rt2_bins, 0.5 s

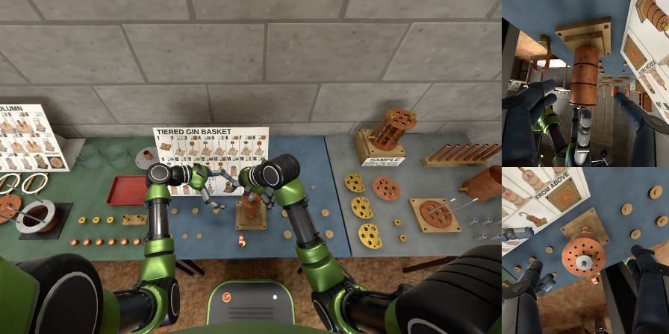R 418 -2 183, -1 3 -100, -42 -91 -3, 126, tips 0 -74 146, 12 74 147, -12 71 147. L 451 85 150, -29 -81 -51, 94 -33 -1, 85, tips 0 52 146, 12 -50 147, -12 -50 147. Base. Head 0 58. Camera 102 1 887, 53 0 -85, 0 -100 0

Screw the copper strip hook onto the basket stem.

0 128 128 127 128 128 128 0 128 128 128 128 128 128 128 128 128 128 128 127 128 128 128 83 128 128 128 128 128 128 128 128 128 128 128 128 128 128
